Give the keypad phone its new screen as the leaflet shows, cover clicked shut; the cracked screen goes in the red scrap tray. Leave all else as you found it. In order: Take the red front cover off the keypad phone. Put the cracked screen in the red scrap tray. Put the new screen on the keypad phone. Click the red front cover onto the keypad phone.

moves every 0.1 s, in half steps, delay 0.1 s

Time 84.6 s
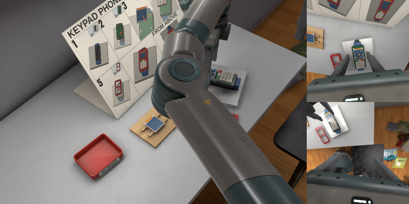C552 R601661435500600500581500558128e685606434 L534701440500600499536501593068e506629359

hold
L500500498
hold
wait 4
L500506498500500500484e508502503
L500514498
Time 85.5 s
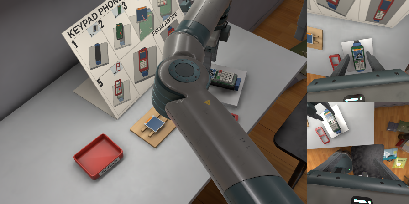C552 R601661435500600500581500558128e685606434 L534702441500600500536500593068e507630359

L500520500
L500520498
L498516498
L498510496
hold
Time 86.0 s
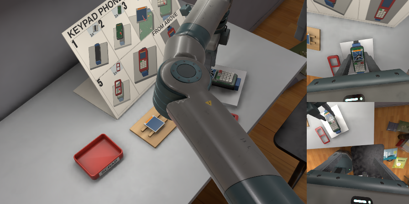C552 R601661435500600500581500558128e685606434 L534706441500600500536500593052e507632360

hold
L500500498
hold
hold
hold
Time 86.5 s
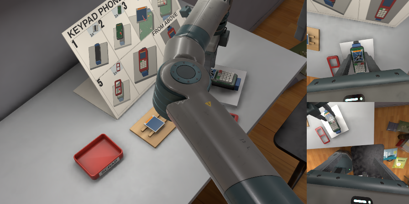C552 R601661435500600500581500558128e685606434 L534707441500600500536500593052e507632360

L500498496500500498460
L500498496500500498460
L498498496500500500460
L498498498500500500490
L498498498500500500490
L500498498500500500490
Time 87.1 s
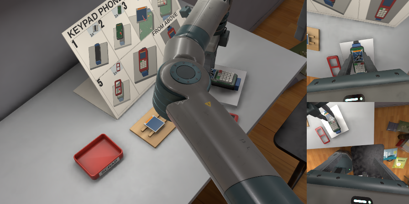C552 R601661435500600500581500558128e685606434 L534707441500600500536500593041e507632360

L500494498
L500488498
L498476496
L497460494
L480456482500502500500
L454462460e452476466
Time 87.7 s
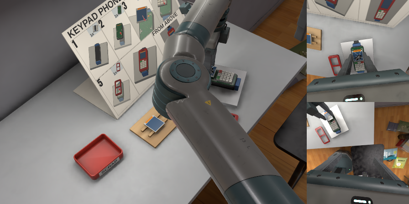C552 R601661435500600500581500558128e685606434 L533703441500600500536500593041e507631360

L427478439500504500500e423484449
L408490423500506498500e407488435
L399496416500506498500
L397498413498506498500
L397498413498506500500
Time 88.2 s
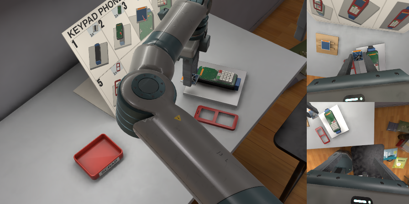C552 R601661435500600500581500558128e685606434 L516699427500600501540499592041e490626348

L397498413498506500500e423498418
L397498413500508500500
L397498413500506500500
L397498413498506500500
L395498415498506500500
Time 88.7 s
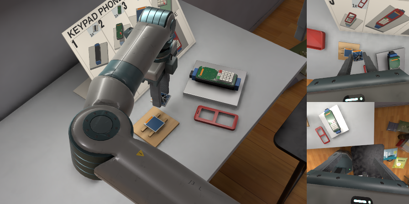C552 R601661435500600500581500558128e685607434 L494699409500600501544499590041e472626328

L395498415498506500500e450500412
L397498415500506500500
L397498413500506500500
L397498413500506502500
L397500413498506502500
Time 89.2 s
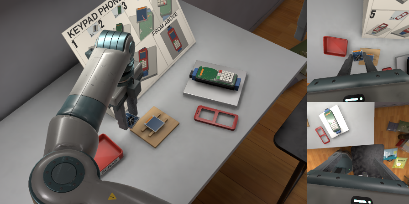C552 R601661435500600500581500558128e685607434 L471699391501600501548499587041e460627308

L397500415498506500500e473508418
L410512425500506500500e479508435
L430528443
L458540463500504502500
L478540481
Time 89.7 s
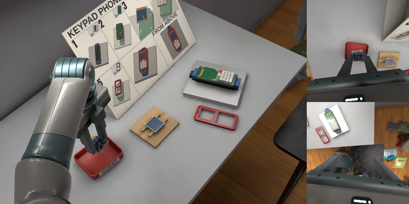C552 R601661435500600500581500558128e685607434 L452702375501600500552499585041e455629290

L493532491
L500520496
L502510498
hold
hold
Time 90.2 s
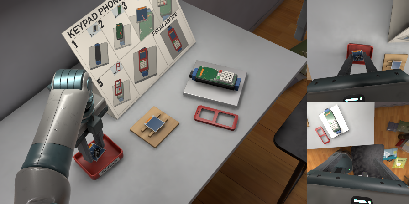C552 R601661435500600500581500558128e685607434 L450708374500600500553500585041e454632289

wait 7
L502498500
hold
hold
hold
L506504501
L510512501
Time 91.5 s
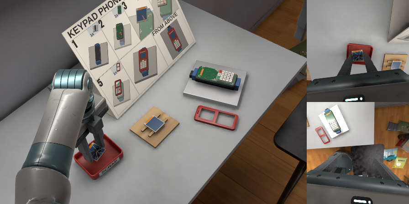C552 R601661435500600500581500558128e685607434 L451708374500600500553500585041e454632289

L510524503
L508532503
L506532501
L504528500
L502518498
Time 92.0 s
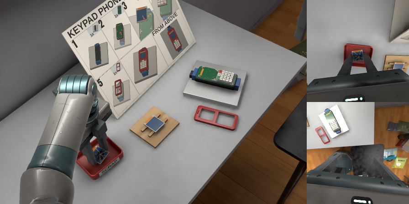C552 R601661435500600500581500558128e685607434 L452714375500600500553500585041e454635290

L502512498
hold
hold
hold
L500498498500500500512
hold
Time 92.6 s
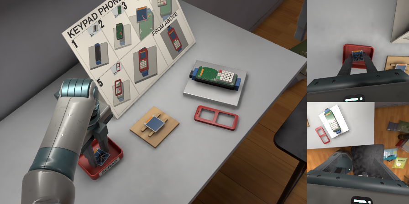C552 R601661435500600500581500558128e685607434 L452717375500600500553500585041e454636290

hold
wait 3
L502496498
L502488498
L502476498
L504456500
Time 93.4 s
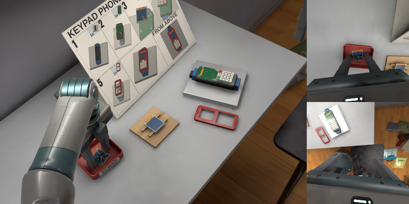C552 R601661435500600500581500558128e685607434 L452716375500600500553500585053e454636290

L511440505e503472506
L536436520500504500500e509464527
L564444538500508500500
L586466552500512500500
L596482560500512500500
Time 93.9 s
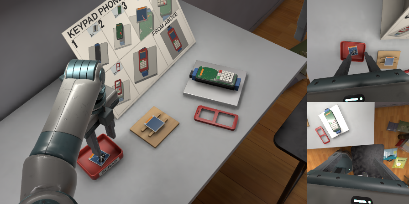C552 R601661435500600500581500558128e685607434 L459705379500600500555500583053e455630293

L601494562500514500500
L601498562500514500500e531494580
L601498562500512498500
L600500560500512498500
L585510550500510498500
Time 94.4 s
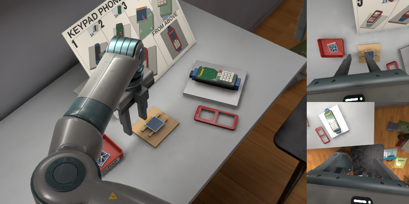C552 R601661435500600500581500558128e685607434 L480703393500600500563500578053e461628309

L562522538502508500500
L536528520
L517526508
L506520501
L500512498
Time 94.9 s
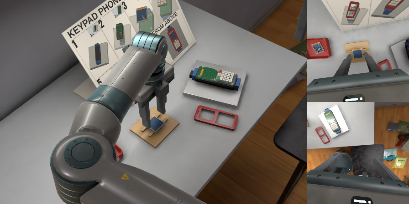C552 R601661435500600500581500558128e685607434 L491708400500600500566500575053e465631319

L500506498
hold
hold
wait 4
L498504498500502500500
L498512496
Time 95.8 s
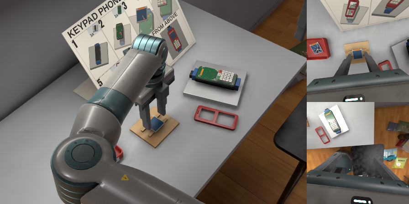C552 R601661435500600500581500558128e685607434 L491710400500600500566500575053e465632319

L498518496
L500518496
L500514498
L500510498
hold
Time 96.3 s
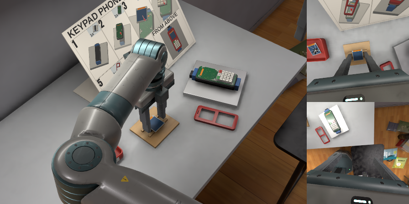C552 R601661435500600500581500558128e685607434 L491713399500600500567500574053e465634319

hold
hold
L500498498500500500460
L500498498500500500460
L500498498500500500460
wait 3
L500498496500500500490
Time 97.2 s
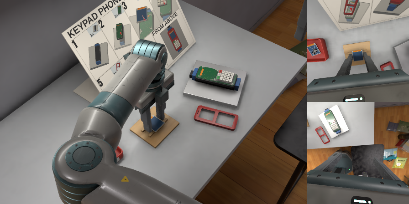C552 R601661435500600500581500558128e685607434 L491714400500600500567500574041e465635319

L500498496500500500490
L500498498500500500490
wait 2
L500494498
L500484498
L500468498e504480504
L504450500
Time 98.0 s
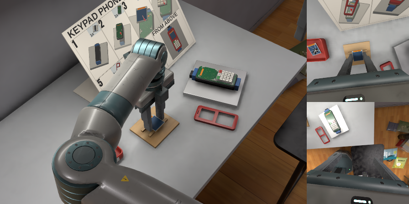C552 R601661435500600500581500558128e685607434 L491712400500600500567500574041e465634319

L517434512500496500500
L535426530500492500500
L560444553500486500500
L580466574500480500500e562484588
L593486585500478500500e575494599
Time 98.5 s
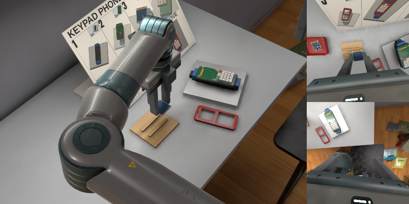C552 R601661435500600500581500558128e685607434 L497700406500600500563500578041e469627324

L596494590500476500500e585500603
L598498590502478500500e589502597
L598498590502478500500
L596498590502478500500
L594498588502478500500
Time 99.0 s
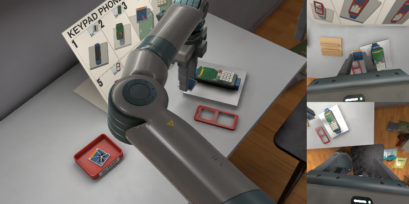C552 R601661435500600500581500558128e685607434 L518699426500600499548501588041e487626345

L584502576502480500500
L567504562502482500500
L542512537
L520520518e532512518
L505520505
